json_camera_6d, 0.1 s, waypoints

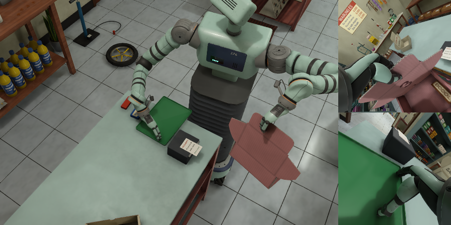R -79 94 1631, 8 58 81, 53 66 -52, 81, tips 12 -17 100, 18 96 101, 4 96 102. L 356 58 1187, -9 64 77, 75 -47 47, 0, tips 14 -33 105, 19 -43 105, 4 -43 104. Base. Camera 2180, 2 -59 -80
{"right": {"position": [-0.079, 0.094, 1.631], "rotation": [0.843, -0.473, 0.258, 0.533, 0.664, -0.525], "gripper": 0.081, "thumb": [0.012, -0.017, 0.100], "index": [0.018, 0.096, 0.101], "middle": [0.004, 0.096, 0.102]}, "left": {"position": [0.356, 0.058, 1.187], "rotation": [-0.660, -0.614, 0.433, 0.746, -0.468, 0.474], "gripper": 0.000, "thumb": [0.014, -0.033, 0.105], "index": [0.019, -0.043, 0.105], "middle": [0.004, -0.043, 0.104]}, "base": [0.000, 0.000, 0.000]}

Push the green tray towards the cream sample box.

{"right": {"position": [-0.089, 0.105, 1.623], "rotation": [0.844, -0.464, 0.267, 0.531, 0.659, -0.532], "gripper": 0.080, "thumb": [0.011, -0.016, 0.100], "index": [0.018, 0.095, 0.100], "middle": [0.003, 0.096, 0.101]}, "left": {"position": [0.356, 0.058, 1.186], "rotation": [-0.660, -0.614, 0.433, 0.746, -0.469, 0.473], "gripper": 0.000, "thumb": [0.017, -0.052, 0.097], "index": [0.016, -0.032, 0.102], "middle": [0.004, -0.038, 0.101]}, "base": [0.000, 0.000, 0.000]}
